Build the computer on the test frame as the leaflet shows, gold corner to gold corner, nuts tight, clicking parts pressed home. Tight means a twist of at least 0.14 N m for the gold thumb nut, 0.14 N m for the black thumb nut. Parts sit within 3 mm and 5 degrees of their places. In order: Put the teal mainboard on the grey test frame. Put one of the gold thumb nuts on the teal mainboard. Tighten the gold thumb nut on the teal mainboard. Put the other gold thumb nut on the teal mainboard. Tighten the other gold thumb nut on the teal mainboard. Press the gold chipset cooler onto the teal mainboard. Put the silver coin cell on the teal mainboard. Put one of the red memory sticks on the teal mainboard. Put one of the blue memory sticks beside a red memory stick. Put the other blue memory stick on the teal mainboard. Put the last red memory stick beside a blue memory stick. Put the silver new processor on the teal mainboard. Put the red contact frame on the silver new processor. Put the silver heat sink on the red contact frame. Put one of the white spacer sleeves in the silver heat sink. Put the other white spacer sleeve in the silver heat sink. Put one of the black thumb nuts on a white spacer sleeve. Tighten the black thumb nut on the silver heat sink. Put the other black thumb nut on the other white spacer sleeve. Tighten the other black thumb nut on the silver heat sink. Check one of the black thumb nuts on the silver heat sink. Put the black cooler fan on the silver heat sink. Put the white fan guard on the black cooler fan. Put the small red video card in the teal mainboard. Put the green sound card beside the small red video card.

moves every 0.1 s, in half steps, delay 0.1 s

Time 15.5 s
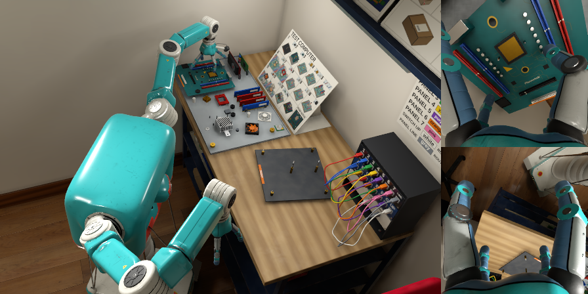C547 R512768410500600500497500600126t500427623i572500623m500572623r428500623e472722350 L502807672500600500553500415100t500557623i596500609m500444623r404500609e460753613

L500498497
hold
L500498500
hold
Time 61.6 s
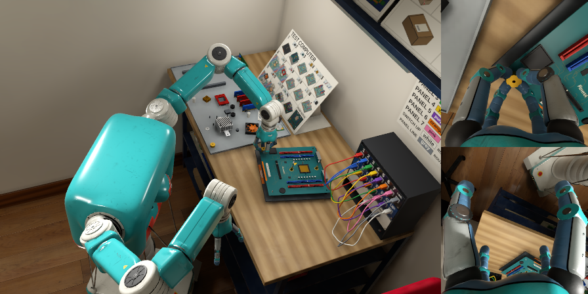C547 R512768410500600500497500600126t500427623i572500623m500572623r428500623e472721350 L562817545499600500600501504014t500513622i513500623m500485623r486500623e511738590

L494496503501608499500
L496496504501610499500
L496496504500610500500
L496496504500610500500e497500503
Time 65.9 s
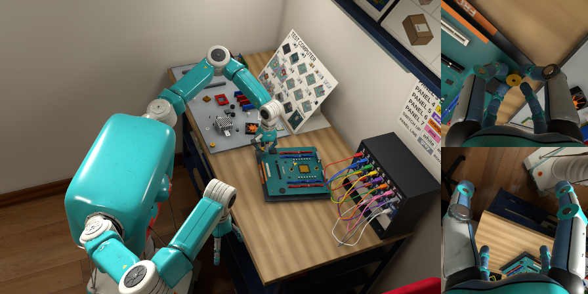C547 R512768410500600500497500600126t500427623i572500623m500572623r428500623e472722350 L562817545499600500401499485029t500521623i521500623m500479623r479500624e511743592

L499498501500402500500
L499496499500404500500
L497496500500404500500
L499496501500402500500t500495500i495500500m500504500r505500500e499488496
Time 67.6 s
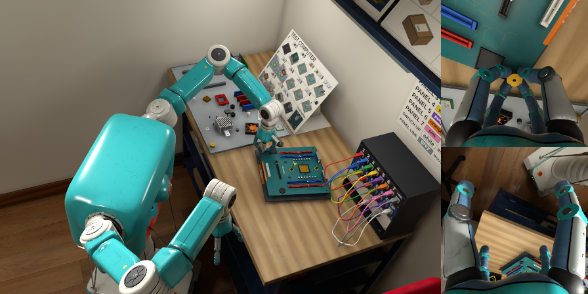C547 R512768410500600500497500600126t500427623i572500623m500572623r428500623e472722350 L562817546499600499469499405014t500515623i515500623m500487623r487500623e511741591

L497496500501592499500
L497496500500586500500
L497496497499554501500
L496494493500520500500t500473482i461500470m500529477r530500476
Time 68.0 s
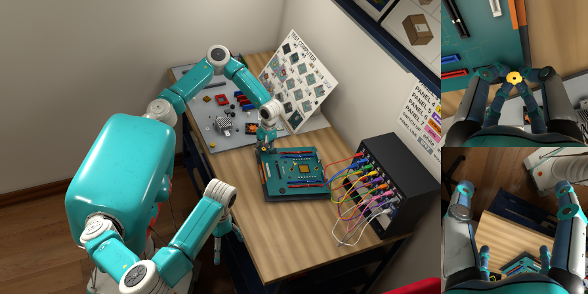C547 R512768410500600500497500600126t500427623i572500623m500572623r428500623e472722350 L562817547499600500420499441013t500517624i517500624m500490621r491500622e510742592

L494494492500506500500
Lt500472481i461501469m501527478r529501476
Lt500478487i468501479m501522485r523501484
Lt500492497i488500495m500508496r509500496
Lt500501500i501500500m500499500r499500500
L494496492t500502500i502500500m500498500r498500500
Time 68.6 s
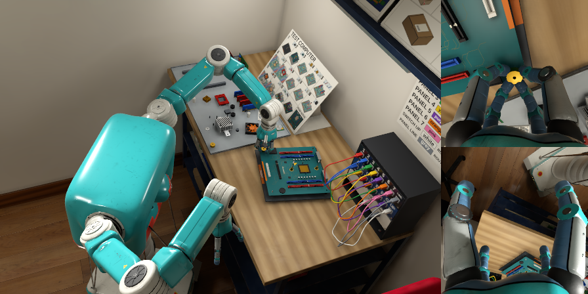C547 R512768410500600500497500600126t500427623i572500623m500572623r428500623e472722350 L562817547499600500418499443014t500517624i518500624m500490622r490500622e510742592

Lt500503500i502500500m500498499r498500499
Lt500505500i503500500m500499499r498500499
Lt500503499i503500499m500495499r492500499
Lt500501499i501500499m500494500r491500500
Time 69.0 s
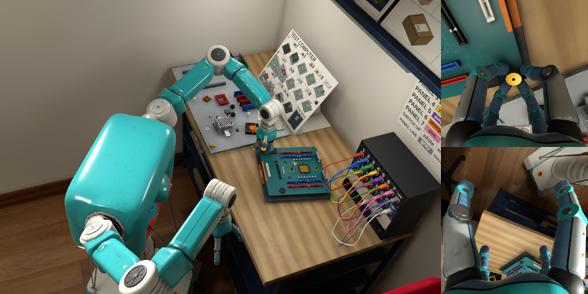C547 R512768410500600500497500600126t500427623i572500623m500572623r428500623e472722350 L562817546499600500417499445023t500521624i521500625m500484623r486500623e510742592

Li500500499m500494500
Lt500499500m500497501r497500501
Lm500500501r500500501
hold
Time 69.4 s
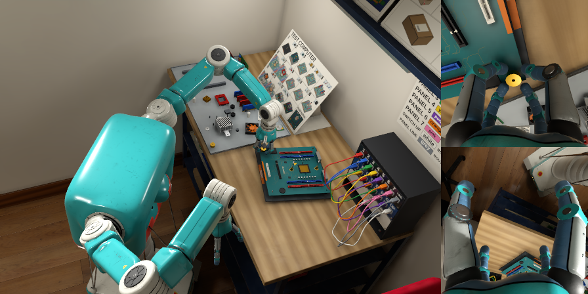C547 R512768410500600500497500600126t500427623i572500623m500572623r428500623e472722350 L562817546499600500417499444030t500521623i521500624m500478623r478500623e510742592

Lm500501500r501500500
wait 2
L500482500
L500468500
L497476500
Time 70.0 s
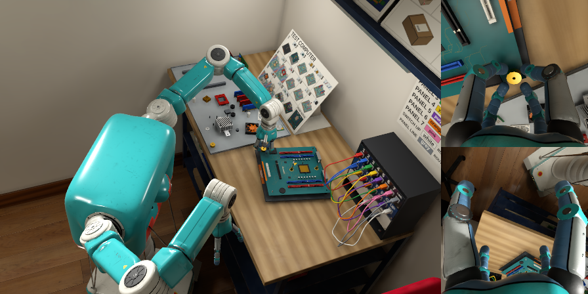C547 R512768410500600500497500600126t500427623i572500623m500572623r428500623e472722350 L562815546499600500417499444028t500521623i521500624m500479623r479500623e510742592

L497490500
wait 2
Lm500499500
Lt500507502i511500503m500492502r489500503
Lt500524505i536500503m500476505r463500504
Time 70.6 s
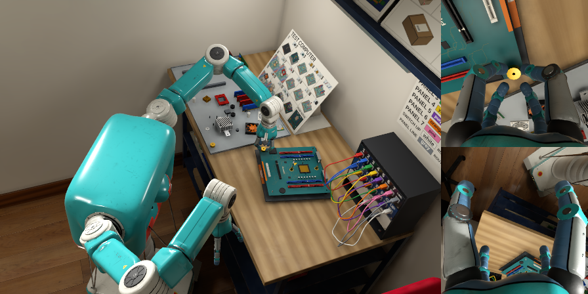C547 R512768410500600500497500600126t500427623i572500623m500572623r428500623e472722350 L562813546499600500417499444029t500521623i522500624m500479623r478500623e510741592

Lt500538503i556500496m500460503r444500496
Lt500541497i560500484m500458497r441500484
Lt500529495m500470495r459500482
Li521500487
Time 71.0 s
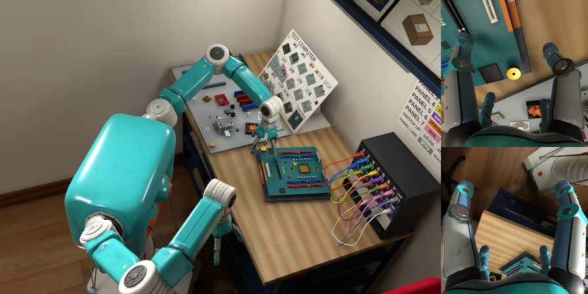C547 R512768410500600500497500600126t500427623i572500623m500572623r428500623e472722350 L562813546499600500417499444112t500564626i582500619m500438626r420500620e510741592

Li509500493r490500493
Lr495500496
L499494501t500496500i503500497m500503500
L499474501t500488500m500511500
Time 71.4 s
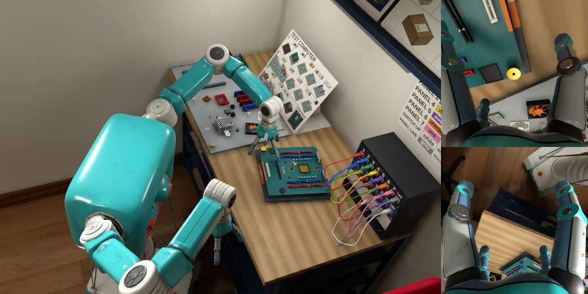C547 R512768410500600500497500600126t500427623i572500623m500572623r428500623e472722350 L562813546499600500417499444126t500573623i595500610m500428624r404500609e510741592

L494456500500496500500t500488499i501500499
L483454497500478500500t500490499m500509499
L472466495500458500500t500493500m500509499
L465486493500446500500t500495500m500510499e482488510
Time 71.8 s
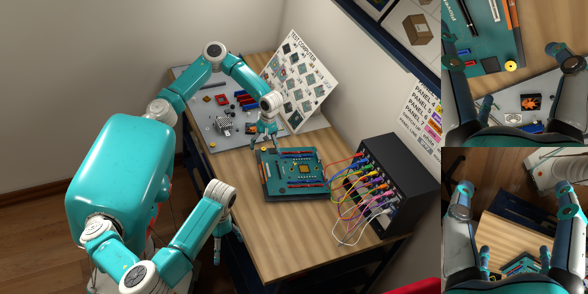C547 R512768410500600500497500600126t500427623i572500623m500572623r428500623e472722350 L559805545499600500424499435104t500558623i594500610m500441624r404500608e508739593

L460502492500440500500t500495500m500511500e482490510
L458510492500436500500t500495500m500512500
L458514492500436500500t500493500m500512500
L459512490500436500500t500492500m500512500
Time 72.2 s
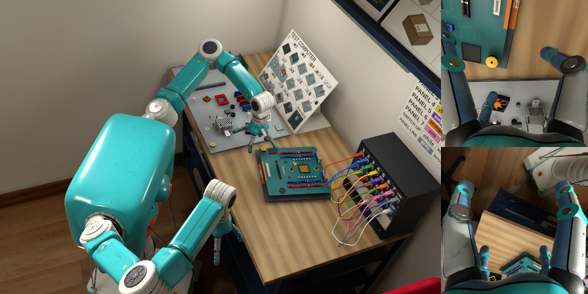C547 R512768410500600500497500600126t500427623i572500623m500572623r428500623e472722350 L551806543499600500461500408084t500552623i595500610m500454623r404500608e504738595

L458512492500436500500t500492500m500512500
L458512492500436500500t500493500m500512500
L458512492500438500500t500491500m500512500
L460510492499440501500t500488500m500511500
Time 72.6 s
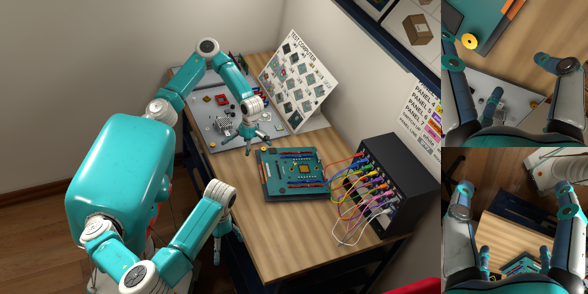C547 R512768410500600500497500600126t500427623i572500623m500572623r428500623e472722350 L542810541500600500509500400061t500542623i595500610m500468623r404500608e501738598

L465510493499446501500t500488500m500505500
L475518494500460500500t500488500m500504500e497500503
L484524496500476500500t500497499m500507498e503498497
L493514499t500490496i499500500m500519492r502500502
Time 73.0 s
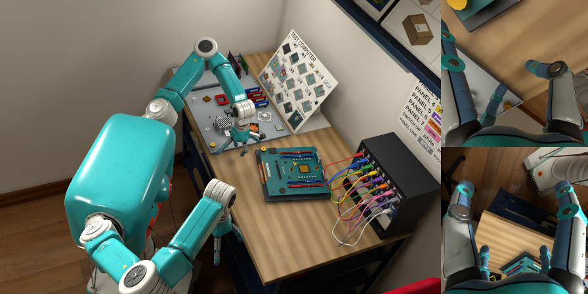C547 R512768410500600500497500600126t500427623i572500623m500572623r428500623e472722350 L535814540500600500543500410038t500527623i595500610m500476623r404500608e499739599

L497502500500498500500t500498499i502500498m500502499r501500500
Lt500490497i501500499m500509496r502500501
Lt500502502i503500497m500491504r499500499
Lt500500501m500499501r498500498 B499500501
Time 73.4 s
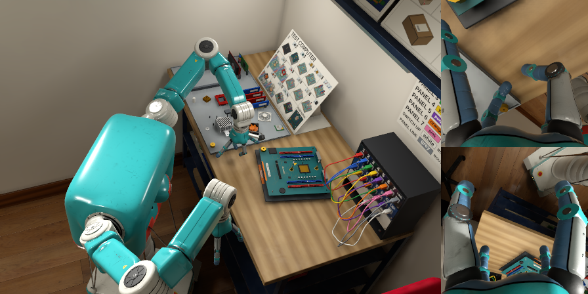C547 R512768410500600500497500600126t500427623i572500623m500572623r428500623e472722350 L535815540500600500545500411020t500520621i593500611m500486619r407500612e499739599

Lt500503502i502500498m500491503 B493500511
Li502500498r497500497 B482500528
L493494504i502500498 B473500543
R493494504 Li504500496 B470501549
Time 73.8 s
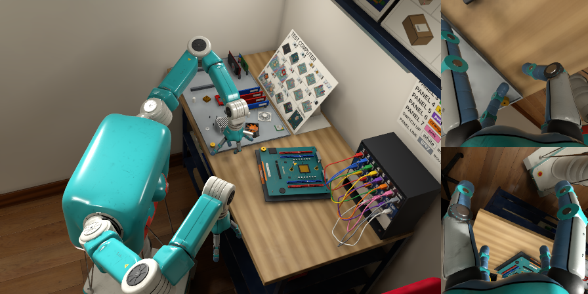C547 R510769414500600500493500600126t500427623i572500623m500572623r428500623e472722352 L526815545499600500549500413031t500523623i592500612m500478622r407500612e491739601

L499498501 B474502548
B483503539
L503500500
R500498497
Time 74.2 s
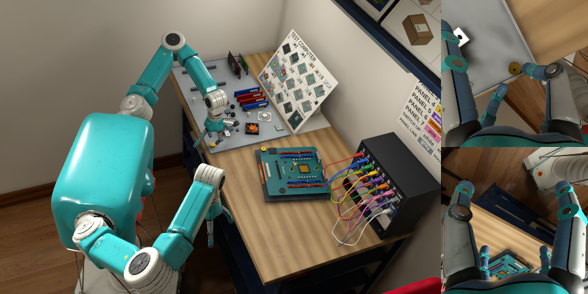C547 R505768424500600500483500599126t500427623i572500623m500572623r428500623e474722358 L509815555500600499557500418033t500523623i592500612m500477623r407500612e466739608

R500498497 L503498497
hold
R494496500
hold
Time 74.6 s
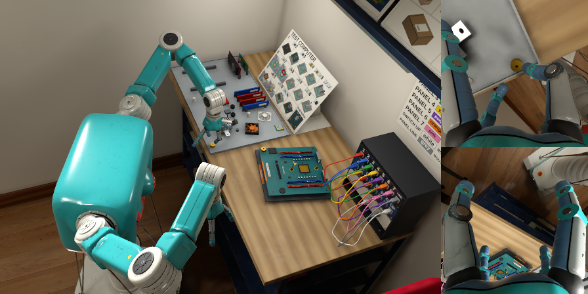C547 R506768424500600500482500598126t500427623i572500623m500572623r428500623e476722359 L508815556500600500558500419033t500523623i592500612m500477623r407500612e464739609

hold
hold
hold
L501510496 B500500500
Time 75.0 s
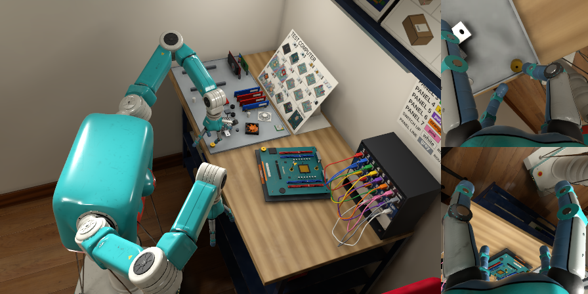C547 R506768424500600500482500598126t500427623i572500623m500572623r428500623e476722359 L508815556500600500558500419033t500523623i592500612m500477623r407500612e464739608

L503520491500502500500
L503514494
hold
hold
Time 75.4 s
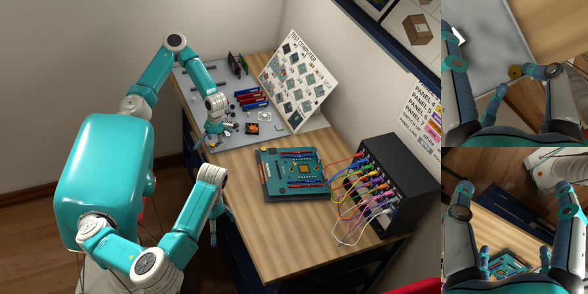C547 R507768424500600500482500598126t500427623i572500623m500572623r428500623e476722359 L509818555500600500558500418033t500523623i592500612m500477623r407500612e467739608

hold
L500510500
L497522500
L497522500
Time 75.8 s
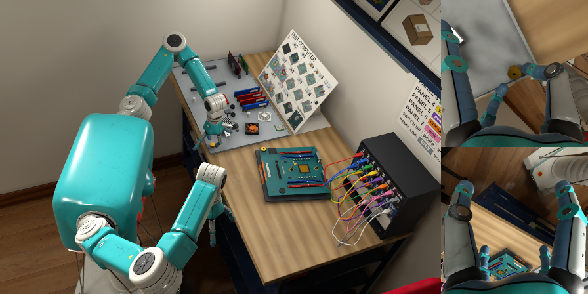C547 R506768424500600500482500598126t500427623i572500623m500572623r428500623e476722359 L509820555500600500558500418033t500523623i592500612m500477623r407500612e467740608

L499516499
L499508501
L499502501
hold
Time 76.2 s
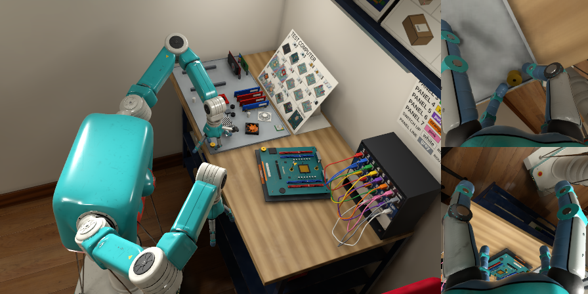C547 R506768424500600500482500598126t500427623i572500623m500572623r428500623e476722359 L509823555500600500558500418033t500523623i592500612m500477623r407500612e468741607

Lt500497500m500503500
Lt500496500m500504500
Lt500496500m500504500
Lt500496500m500504500
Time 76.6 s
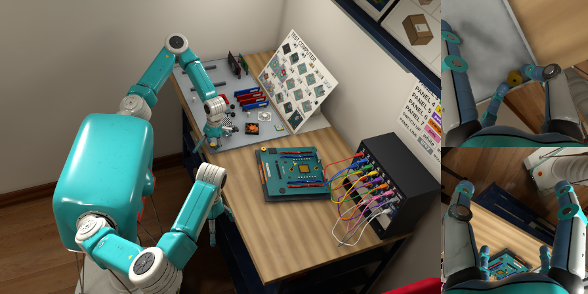C547 R506768424500600500482500598126t500427623i572500623m500572623r428500623e476722359 L509823555500600500558500418027t500520623i592500612m500480623r407500612e468741607

Lt500496500m500504500
Lt500496500m500504500
Lt500496500m500504500
Lm500505500
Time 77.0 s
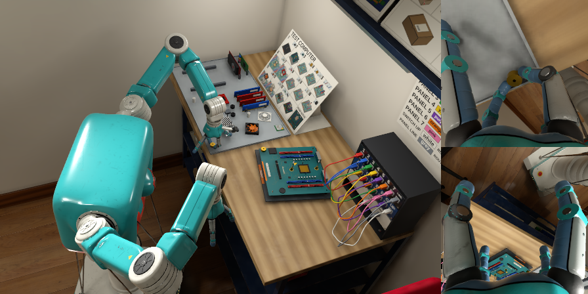C547 R506768424500600500482500598126t500427623i572500623m500572623r428500623e476722359 L509823555500600500558500418019t500516623i592500612m500484623r407500612e468741607

Lt500497499m500504498
Lt500491495i502500498m500514493r499500499
Lt500484491i499500501m500522486r501500501
Lt500483489i497500503m500524484r504500503
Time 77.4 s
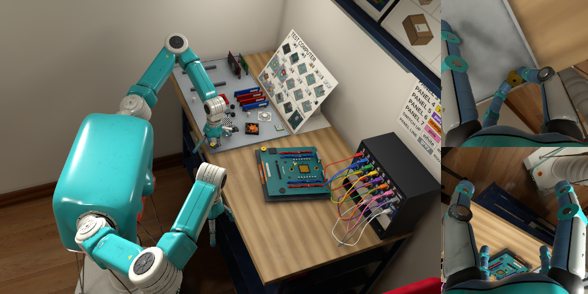C547 R506768424500600500482500598126t500427623i572500623m500572623r428500623e476722359 L509823555500600500558500418016t500514623i592500613m500485623r408500612e468741607

Lt500483490i496500503m500524485r504500503
Li496500503r504500503
Li496500503r505500503
hold
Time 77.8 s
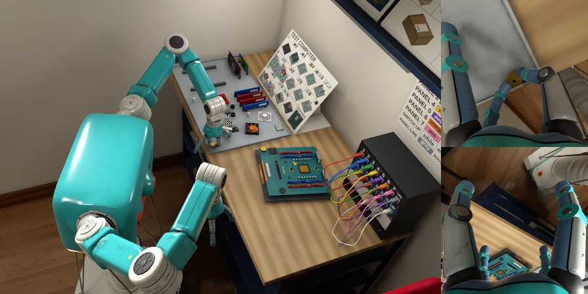C547 R506768424500600500482500598126t500427623i572500623m500572623r428500623e476722359 L509823555500600500558500418014t500514622i587500616m500486622r412500616e468741607

hold
L499474499r505500503
L500450497500498500500
L508436491501488499500
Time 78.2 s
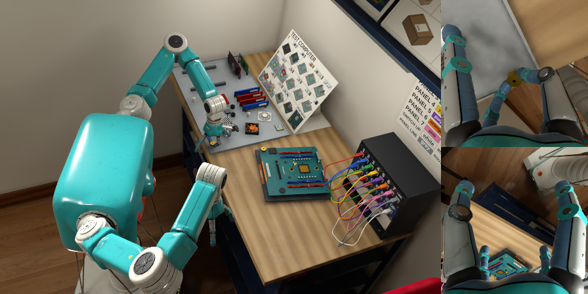C547 R507768424500600500482500598126t500427623i572500623m500572623r428500623e476722359 L509820555500600500558500418014t500514622i585500618m500486622r418500619e468740607

L517436483500476500500
L531456466500458500500e534476472
L542482452501442501500e558478459
L548494446500434500500e565484452
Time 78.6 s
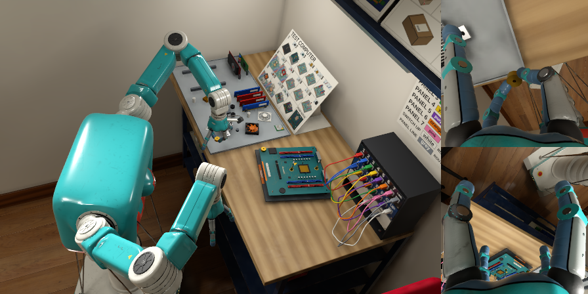C547 R506768424500600500482500598126t500427623i572500623m500572623r428500623e476722359 L514810549500600500576500435014t500514622i585500618m500486622r420500620e470736605

L548498446500432500500e561486450
L546496447500432500500e555486447
L546496447499432499500
L546496447499432499500
